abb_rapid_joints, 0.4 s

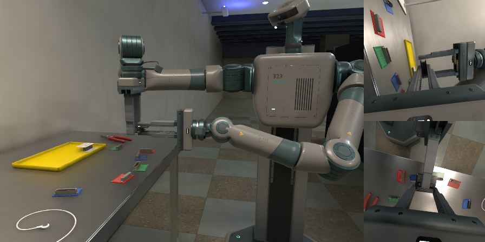R joints 80 77 -62 109 93 -108 111, 486 -514 111, 0 0 -100, 98 18 0, 59. L joints 53 -15 -75 84 23 -18 -65, 481 -487 114, 17 -99 0, 0 0 100, 18. Torso joints 611. Camera 1214 -125 274, -94 -29 -17, -29 96 0
T_ROB_R: MoveAbsJ [79.7,77.4,-62.2,109.2,93.4,-107.6,111.4], vmax, fine, tool0;
T_ROB_R: g_MoveTo 58.9;
T_ROB_L: MoveAbsJ [52.9,-15.1,-75.5,84.1,23.4,-18.4,-64.8], vmax, fine, tool0;
T_ROB_L: g_MoveTo 17.6;
Set_torso [611.1];

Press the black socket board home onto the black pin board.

T_ROB_R: MoveAbsJ [79.8,77.3,-62.1,109.0,93.7,-107.7,111.3], vmax, fine, tool0;
T_ROB_R: g_MoveTo 46.9;
T_ROB_L: MoveAbsJ [53.2,-15.2,-75.4,84.2,23.5,-18.9,-64.6], vmax, fine, tool0;
T_ROB_L: g_MoveTo 0.0;
